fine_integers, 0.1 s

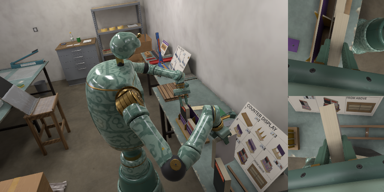R 458 -306 229, 42 10 -90, 23 -97 -1, 26. L 431 178 158, 0 -48 -88, -100 0 0, 26. Base. Camera 25 -987 933, 9 87 -48, 98 -18 -13
45758,-30632,22941,-29909,-3389,-6719,2623,43118,17760,15767,19387,-19384,4983,2609,0,0,0

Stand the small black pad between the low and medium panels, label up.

45736,-30632,23067,-29897,-3389,-6751,0,43425,17484,15535,19511,-19494,4789,2037,-4,3,1
